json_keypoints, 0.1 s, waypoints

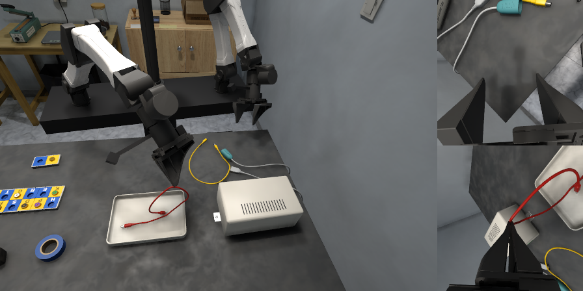R 622 -5 172, 61 40 -69, -66 -23 -72, 0. L 324 315 79, 53 -12 -84, -74 -54 -39, 75. Camera 974 -33 657, -66 25 -71, 28 96 8
{"right": {"points": [548.6, -53.0, 254.5, 628.3, -3.0, 179.3, 614.9, -7.8, 164.7]}, "left": {"points": [260.5, 329.9, 179.2, 289.2, 289.5, 60.0, 359.6, 341.2, 97.4]}}

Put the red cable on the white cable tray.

{"right": {"points": [560.6, -48.7, 209.6, 641.9, -0.3, 135.2, 627.7, -2.1, 121.2]}, "left": {"points": [260.4, 329.9, 179.1, 289.2, 289.6, 59.9, 359.6, 341.3, 97.3]}}
